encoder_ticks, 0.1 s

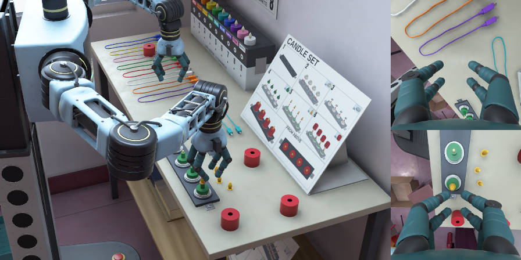R joints 83 65 -91 121 83 -85 39, 403 -237 97, 0 0 -100, 95 30 0, 17, tips 18 -17 131, 19 17 131, -19 17 131, -19 -17 131. L joints 80 75 -87 132 -96 87 44, 358 254 111, 0 0 -100, 97 -23 0, 44, tips 19 30 131, 19 -30 131, -19 -30 131, -19 30 131. Torso joints 678. Base. Camera 207 -1400 1015, 11 82 -56, 99 -14 0
2991,2791,1009,3429,2993,1084,2490,17,18,-17,131,19,17,131,-19,17,131,-19,-17,131,2961,2902,1059,3549,954,3037,2546,44,19,30,131,19,-30,131,-19,-30,131,-19,30,131,678,0,0,2048

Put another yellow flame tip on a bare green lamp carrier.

3001,2697,1000,3301,3004,1091,2347,17,18,-16,131,19,17,131,-19,17,131,-19,-17,131,2961,2901,1059,3547,955,3037,2545,43,19,29,131,19,-30,131,-19,-30,131,-19,30,131,678,0,0,2048
